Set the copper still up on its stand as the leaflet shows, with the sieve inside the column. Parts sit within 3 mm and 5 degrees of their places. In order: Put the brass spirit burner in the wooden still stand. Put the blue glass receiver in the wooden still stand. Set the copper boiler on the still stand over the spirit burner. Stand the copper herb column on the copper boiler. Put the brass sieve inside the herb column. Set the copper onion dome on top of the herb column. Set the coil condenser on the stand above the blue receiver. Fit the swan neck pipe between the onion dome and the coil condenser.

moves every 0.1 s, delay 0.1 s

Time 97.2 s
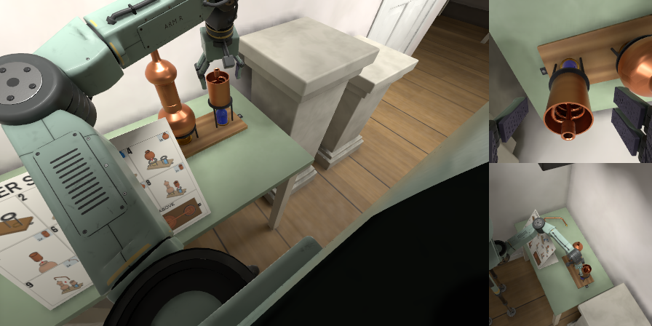C553 R484583395491596527405500468096e433543310

R475461474e488481475
R467470470499501500500e481488469
R462481469499501500500e476496466
R456491468498501500500e473502463
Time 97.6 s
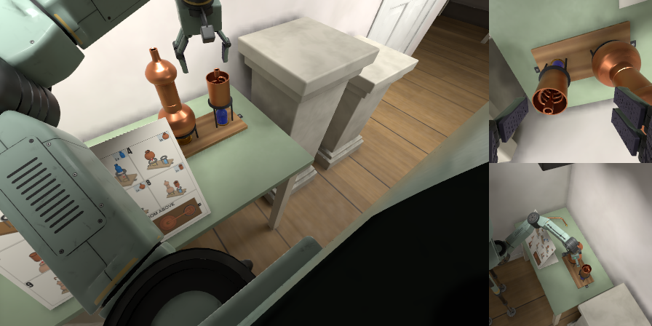C553 R472566382492596526405500469096e425535296

R454499468e473507462
R453506468499501500500e473512461
R454509469499501500460e475514461
R454510470499501499460e478515461
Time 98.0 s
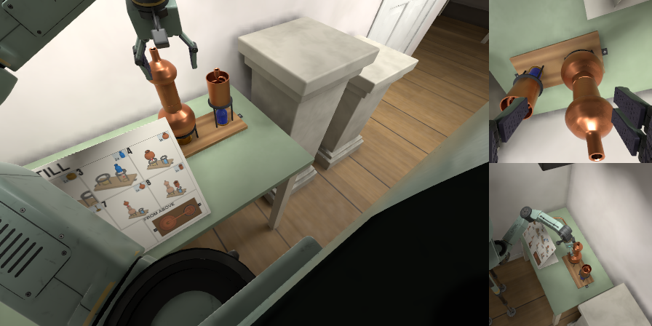C553 R453566369492596525404500471096e413540279

R454511470499500500460e481516461
R455511470499500500460e484516462
R455510470499501500460e487516463
R454510470499501500460e489516463
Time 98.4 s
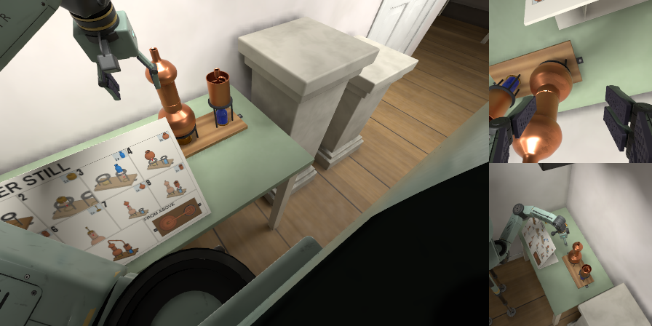C553 R434570357493597525404500471071e406547262

R454510470499501500467e492513463
R455510470e497502459
R455510470499500500500e500500460
R455509470499500500500e500506466
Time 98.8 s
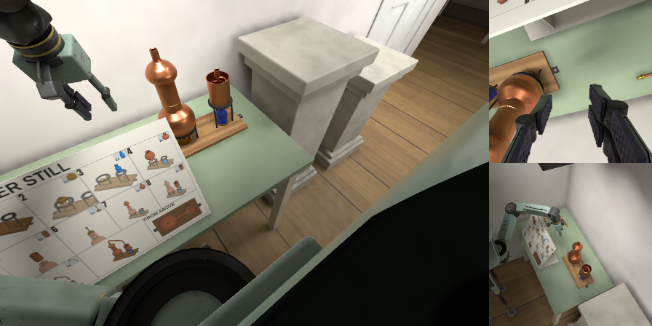C553 R417574346494597524404500473039e404550249

R455510470e499512471
R455510470499501500500e499514475
R454510470e501512475
R455510471
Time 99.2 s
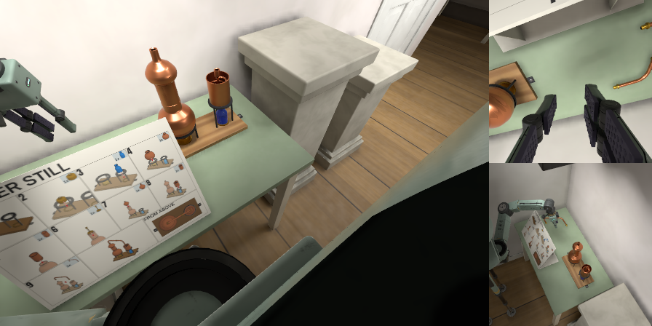C553 R395578332495597523403501474034e403556234

R454510470499500501500
R455512472499501501500e502509483
R453515472
R455518476499501500500
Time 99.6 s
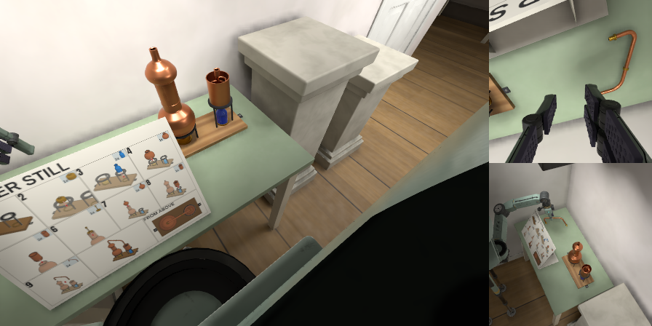C553 R376583319494597522403500475034e404560226

R455523479
R456529483e499514498
R459533488499500501500e499512501
R461538493499501501500e497513507
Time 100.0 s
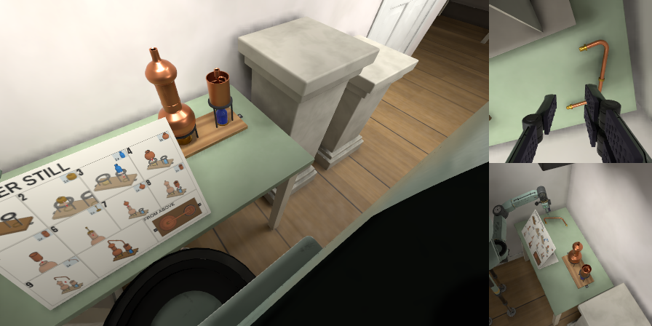C553 R357594311495598522403501476034e403566226

R465542499
R470544504
R473546508499500501500
R480539510
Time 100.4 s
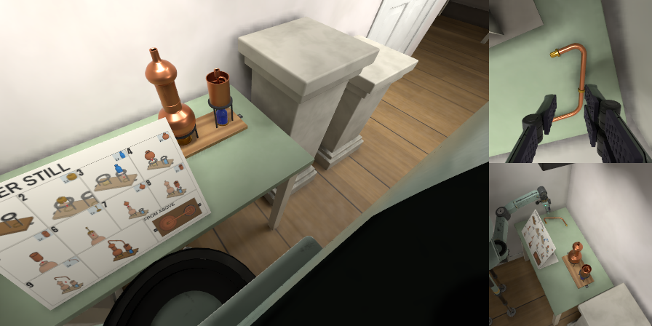C553 R343611311496598521403501477034e402575232

R487528509500501501500
R494515505
R498505502
hold
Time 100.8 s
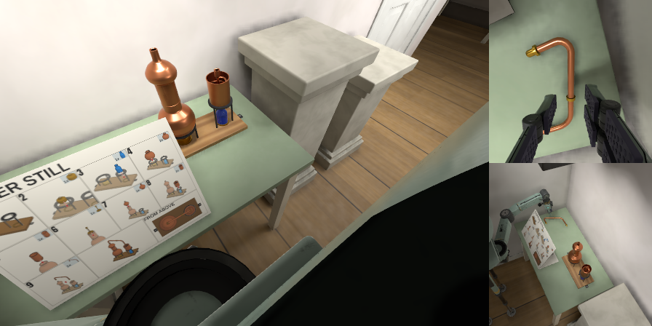C553 R338622313496598520402501478034e401578236

hold
hold
Re500493498
Re500483498
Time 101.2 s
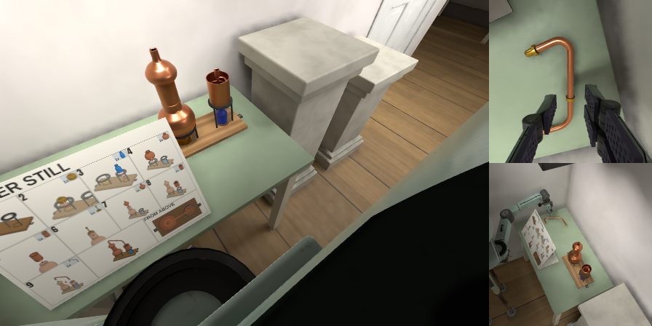C553 R338622313495598520402500478034e401577235

Re500473497
Re502465496
R500499500e503466498
Re503469502
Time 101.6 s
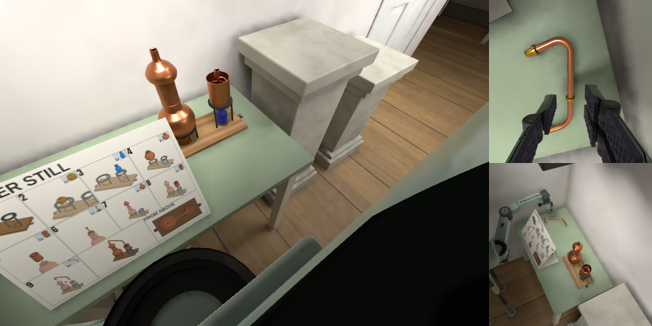C553 R338622313495598520402500478034e401568234

Re504467505
Re505468507
Re505470509
Re506473509
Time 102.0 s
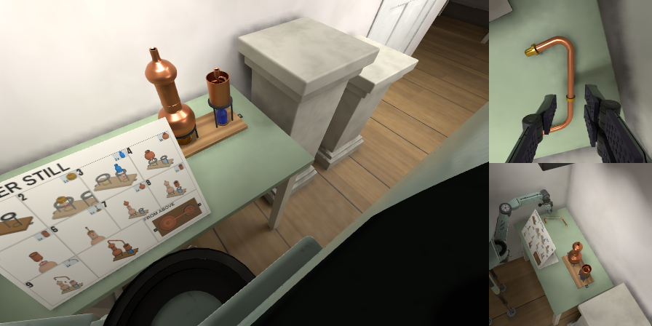C553 R338621314495598520402500478034e404552237

Re505479509
hold
hold
hold
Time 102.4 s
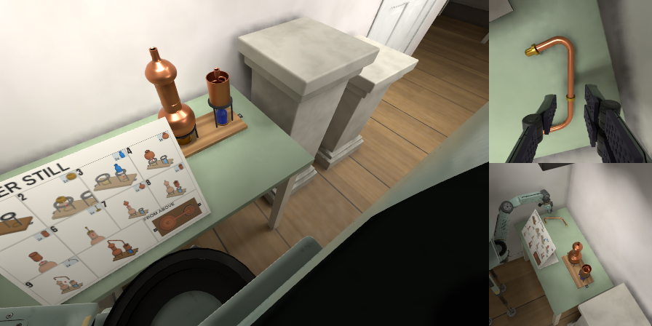C553 R338621314495598520402500478034e405546239

R499509500
R499520500
R500530501
R500532502e496514502
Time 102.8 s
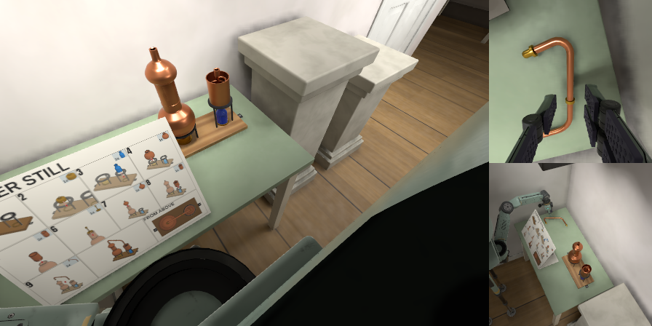C553 R337627313495598520402500478034e404551239

R500528501e496511504
R500522500
R500517500
R500512500
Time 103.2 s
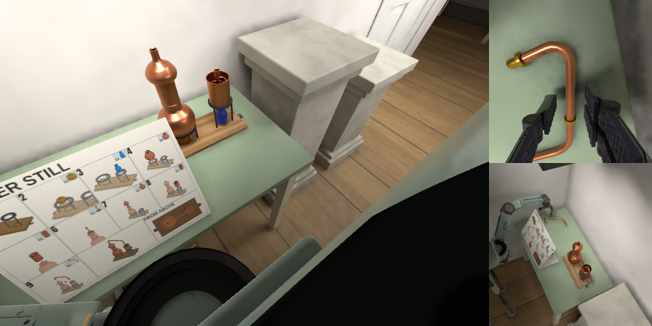C553 R337637314495598520402500478034e403554240

R500506500
hold
hold
R500501500500500500466
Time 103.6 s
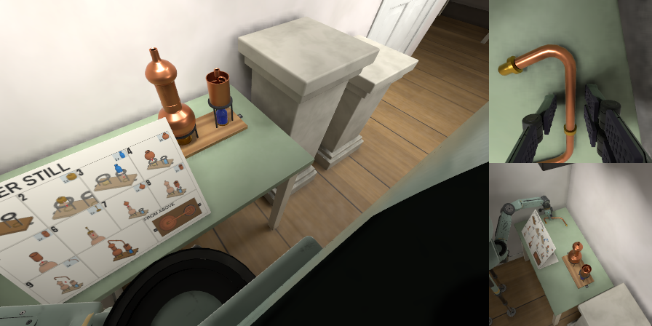C553 R338640314495598520402500478034e402556240

hold
hold
hold
hold
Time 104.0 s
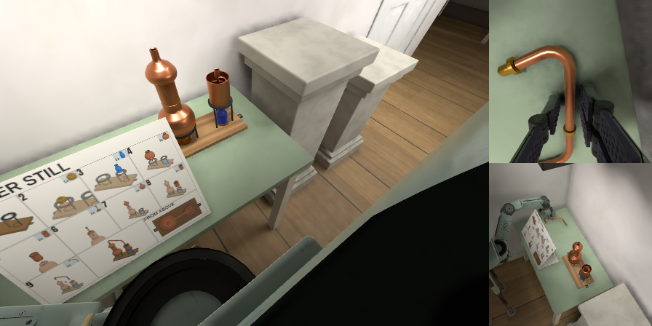C553 R338640314495598520402500478016e402556240

hold
hold
hold
hold
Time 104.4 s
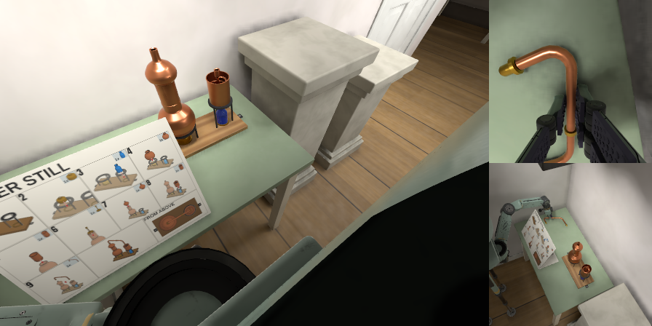C553 R338640314495598520402500478011e402556240

hold
R501490502
R505480506500501502500
R514473516501505507500e507474496
R523472525502508511500e508472493
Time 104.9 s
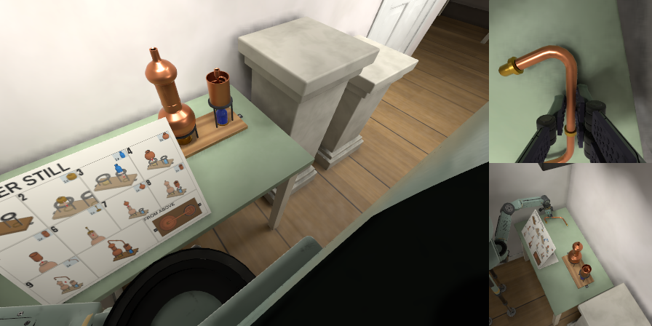C553 R339635316493598520402497479011e404551239

R528471532502509512500e507481490
R529469534503510513500e504492489
R531468536503511514500e502499490
R531467536503511515500e500505492
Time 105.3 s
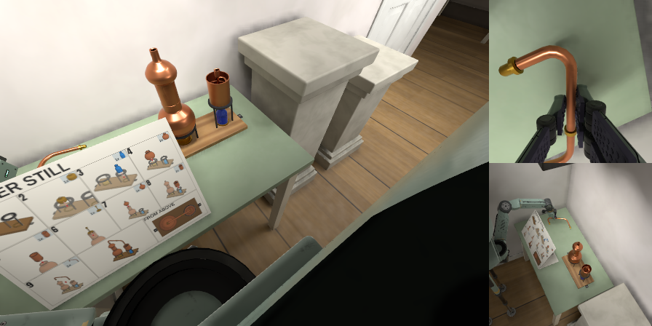C553 R351623329478594526402479493011e406545235

R531467536503511514500e499504498
R531468536503511514500e498504503
R531468535502511514500e497505507
R532468536502511515500e497503511
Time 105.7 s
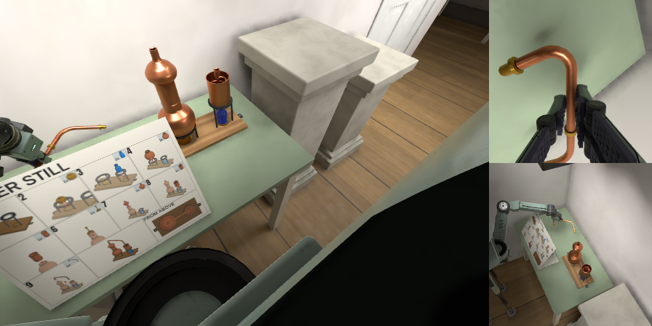C553 R362611342465588533408462505011e406546235

R532468535503511515500e500495514
R533468533503511514500e499499514
R535467532503511514500e500497515
R535468529503510514500e499499516
